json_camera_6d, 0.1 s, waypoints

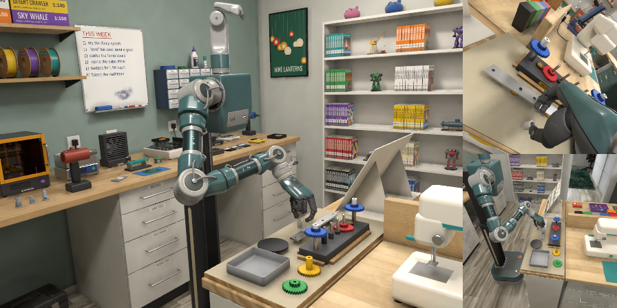R 244 213 1335, 4 98 20, 74 10 -66, 32, tips 15 23 124, 24 70 125, 7 70 125, -10 40 66, -21 39 59. Base. Camera 550, -5 -98 -20
{"arm": {"position": [0.244, 0.213, 1.335], "rotation": [0.667, -0.179, 0.723, 0.744, 0.104, -0.660], "gripper": 0.032, "thumb": [0.015, 0.023, 0.124], "index": [0.024, 0.070, 0.125], "middle": [0.007, 0.070, 0.125], "ring": [-0.010, 0.040, 0.066], "little": [-0.021, 0.039, 0.059]}, "base": [0.000, 0.000, 0.000]}

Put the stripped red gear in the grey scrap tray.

{"arm": {"position": [0.264, 0.211, 1.317], "rotation": [0.664, -0.179, 0.726, 0.747, 0.110, -0.656], "gripper": 0.032, "thumb": [0.015, 0.023, 0.124], "index": [0.024, 0.070, 0.125], "middle": [0.007, 0.070, 0.125], "ring": [-0.010, 0.040, 0.066], "little": [-0.021, 0.039, 0.059]}, "base": [0.000, 0.000, 0.001]}
